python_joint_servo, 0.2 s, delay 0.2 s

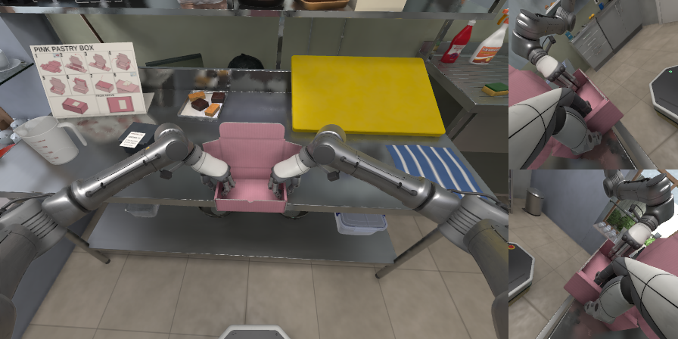R joints 41 42 -49 109 79 -68 -36, 551 -94 879, 2 -1 -100, -9 100 -1, 5, tips 17 39 134, 25 61 135, 6 59 134, -11 47 59. L joints 39 43 -45 108 80 -70 -44, 561 116 880, 7 -1 -100, 14 99 0, 8, tips 17 -40 133, 25 -64 134, 7 -64 133, -11 -46 59. Torso joints 779. Base. Head 0 49. Camera 130 0 1475, 66 0 -75, 0 -100 0
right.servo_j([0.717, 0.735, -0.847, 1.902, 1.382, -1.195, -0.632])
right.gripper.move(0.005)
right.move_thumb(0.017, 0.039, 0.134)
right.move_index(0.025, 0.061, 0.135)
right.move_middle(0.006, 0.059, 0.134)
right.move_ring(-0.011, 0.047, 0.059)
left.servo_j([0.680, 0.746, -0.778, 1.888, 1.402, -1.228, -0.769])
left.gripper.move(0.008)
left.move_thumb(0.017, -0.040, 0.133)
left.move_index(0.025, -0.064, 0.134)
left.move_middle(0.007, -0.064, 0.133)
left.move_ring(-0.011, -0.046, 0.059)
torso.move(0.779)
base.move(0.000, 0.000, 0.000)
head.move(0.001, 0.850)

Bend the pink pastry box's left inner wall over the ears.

right.servo_j([0.711, 0.736, -0.845, 1.905, 1.385, -1.192, -0.630])
right.gripper.move(0.000)
right.move_thumb(0.023, 0.051, 0.130)
right.move_index(0.024, 0.056, 0.133)
right.move_middle(0.006, 0.057, 0.133)
right.move_ring(-0.011, 0.046, 0.061)
left.servo_j([0.676, 0.741, -0.775, 1.875, 1.420, -1.228, -0.772])
left.gripper.move(0.000)
left.move_thumb(0.017, -0.049, 0.130)
left.move_index(0.025, -0.061, 0.133)
left.move_middle(0.007, -0.063, 0.133)
left.move_ring(-0.011, -0.046, 0.061)
head.move(0.004, 0.850)
